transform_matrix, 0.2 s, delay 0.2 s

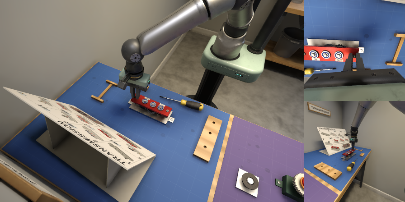R 577 -270 927, 0 0 -100, 14 -99 0, 9. Camera 977 -17 1496, -56 -25 -79, -45 89 5
matrix: 0.990 0.141 0.002 0.577 0.141 -0.990 0.005 -0.270 0.003 -0.005 -1.000 0.927; gripper: 0.009

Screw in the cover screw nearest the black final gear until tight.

matrix: 0.461 0.887 -0.002 0.577 0.887 -0.461 0.004 -0.270 0.002 -0.003 -1.000 0.930; gripper: 0.024
